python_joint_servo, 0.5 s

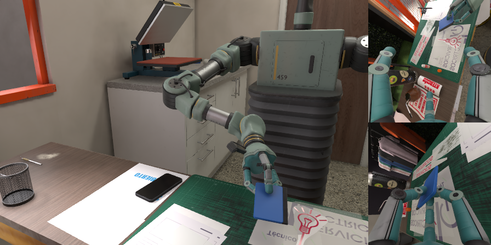R joints 71 26 -108 113 10 -74 -63, 567 13 78, 82 42 -38, -33 -17 -93, 2, tips 0 -14 145, 5 4 141, -6 4 141. L joints 51 72 -29 120 -113 81 -123, 495 302 277, 56 -48 -68, -74 -65 -15, 142, tips 0 82 147, 71 -41 147, -71 -41 147. Torso joints 312. Camera 1179 103 460, -84 -44 -32, -46 89 -2
right.servo_j([1.238, 0.461, -1.877, 1.981, 0.181, -1.287, -1.091])
right.gripper.move(0.002)
right.move_thumb(0.000, -0.014, 0.145)
right.move_index(0.005, 0.004, 0.141)
right.move_middle(-0.006, 0.004, 0.141)
left.servo_j([0.893, 1.258, -0.505, 2.096, -1.968, 1.418, -2.155])
left.gripper.move(0.142)
left.move_thumb(0.000, 0.082, 0.147)
left.move_index(0.071, -0.041, 0.147)
left.move_middle(-0.071, -0.041, 0.147)
torso.move(0.312)

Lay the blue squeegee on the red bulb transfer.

right.servo_j([1.192, 0.283, -1.885, 1.889, 0.177, -1.270, -1.129])
right.gripper.move(0.000)
right.move_thumb(0.000, 0.001, 0.136)
right.move_index(-0.009, -0.005, 0.132)
right.move_middle(0.007, -0.005, 0.133)
left.servo_j([0.895, 1.256, -0.506, 2.097, -1.970, 1.420, -2.153])
